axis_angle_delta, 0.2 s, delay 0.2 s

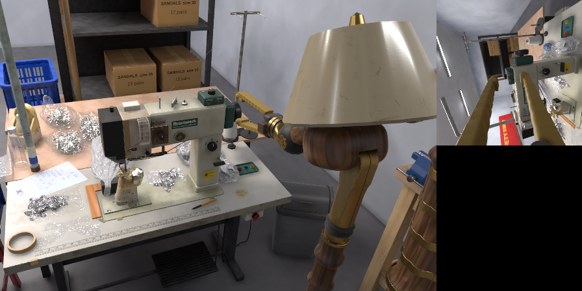R 604 537 474, 69 70 -20, -14 -15 -98, 70. Camera -536 227 1061, 80 27 -53, 36 -93 7

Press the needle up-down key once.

position: -0.2 -0.7 0.2; rotation: -0.57 0.29 -0.77 0.4
